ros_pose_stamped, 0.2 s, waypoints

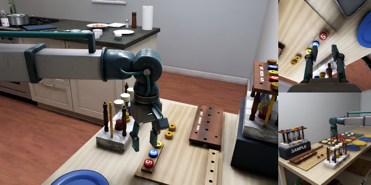R 737 263 82, -1 0 -100, -66 -75 0, 42. Base. Camera 936 -220 488, -37 82 -43, 91 42 1
pose: {position: {x: 0.7371, y: 0.2630, z: 0.0823}, orientation: {x: 0.936, y: -0.352, z: -0.003, w: 0.000}}
gripper: {position: 0.0418}
base: {forward: 0.0000, left: 0.0000, turn_left: 0.000}

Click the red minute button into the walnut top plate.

pose: {position: {x: 0.7546, y: 0.2512, z: 0.0523}, orientation: {x: 0.915, y: -0.404, z: 0.003, w: 0.000}}
